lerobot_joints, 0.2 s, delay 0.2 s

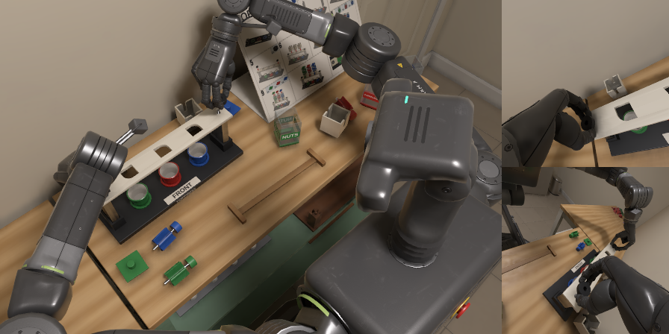R joints 103 17 -78 54 123 -93 -68, 551 -51 190, 0 0 -100, -35 94 0, 21, tips 15 28 124, 24 63 126, 6 65 125, -10 43 56, -22 42 51. L joints 122 53 -109 104 71 -75 67, 551 283 153, -2 4 -100, -97 -25 1, 23, tips 16 -24 124, 23 -63 125, 6 -63 125, -10 -43 56, -22 -41 51. Torso joints 230. Base. Camera -15 331 905, 44 -36 -83, -65 -76 -1
{"right_j1.pos": 102.8, "right_j2.pos": 17.4, "right_j3.pos": -78.3, "right_j4.pos": 53.9, "right_j5.pos": 122.6, "right_j6.pos": -92.9, "right_j7.pos": -68.0, "right_grip.pos": 22, "right_thumb_x.pos": 14.9, "right_thumb_y.pos": 28.1, "right_thumb_z.pos": 124.3, "right_index_x.pos": 23.8, "right_index_y.pos": 62.8, "right_index_z.pos": 125.6, "right_middle_x.pos": 6.2, "right_middle_y.pos": 65.1, "right_middle_z.pos": 124.9, "right_ring_x.pos": -10.1, "right_ring_y.pos": 42.8, "right_ring_z.pos": 55.9, "right_little_x.pos": -21.7, "right_little_y.pos": 41.7, "right_little_z.pos": 51.0, "left_j1.pos": 121.8, "left_j2.pos": 53.4, "left_j3.pos": -108.8, "left_j4.pos": 104.3, "left_j5.pos": 70.7, "left_j6.pos": -74.7, "left_j7.pos": 66.7, "left_grip.pos": 24, "left_thumb_x.pos": 16.0, "left_thumb_y.pos": -24.3, "left_thumb_z.pos": 124.3, "left_index_x.pos": 23.1, "left_index_y.pos": -62.6, "left_index_z.pos": 125.3, "left_middle_x.pos": 5.8, "left_middle_y.pos": -62.9, "left_middle_z.pos": 125.0, "left_ring_x.pos": -10.0, "left_ring_y.pos": -43.1, "left_ring_z.pos": 55.7, "left_little_x.pos": -21.7, "left_little_y.pos": -41.4, "left_little_z.pos": 50.7, "t1.pos": 229.8, "forward.pos": 0.0, "left.pos": 0.0, "turn_left.pos": 0.0}

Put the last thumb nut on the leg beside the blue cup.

{"right_j1.pos": 101.9, "right_j2.pos": 10.1, "right_j3.pos": -78.0, "right_j4.pos": 40.9, "right_j5.pos": 121.7, "right_j6.pos": -100.3, "right_j7.pos": -81.2, "right_grip.pos": 7, "right_thumb_x.pos": 16.9, "right_thumb_y.pos": 48.1, "right_thumb_z.pos": 118.3, "right_index_x.pos": 21.8, "right_index_y.pos": 51.8, "right_index_z.pos": 121.6, "right_middle_x.pos": 6.1, "right_middle_y.pos": 55.1, "right_middle_z.pos": 120.9, "right_ring_x.pos": -10.1, "right_ring_y.pos": 42.8, "right_ring_z.pos": 55.9, "right_little_x.pos": -21.1, "right_little_y.pos": 40.9, "right_little_z.pos": 51.8, "left_j1.pos": 121.7, "left_j2.pos": 53.6, "left_j3.pos": -108.7, "left_j4.pos": 104.5, "left_j5.pos": 70.6, "left_j6.pos": -74.6, "left_j7.pos": 66.9, "left_grip.pos": 33, "left_thumb_x.pos": 14.8, "left_thumb_y.pos": -19.5, "left_thumb_z.pos": 123.4, "left_index_x.pos": 23.2, "left_index_y.pos": -69.9, "left_index_z.pos": 125.3, "left_middle_x.pos": 5.8, "left_middle_y.pos": -70.6, "left_middle_z.pos": 124.9, "left_ring_x.pos": -10.1, "left_ring_y.pos": -42.2, "left_ring_z.pos": 57.6, "left_little_x.pos": -21.5, "left_little_y.pos": -41.4, "left_little_z.pos": 51.7, "t1.pos": 229.7, "forward.pos": -0.1, "left.pos": 0.1, "turn_left.pos": 0.0}
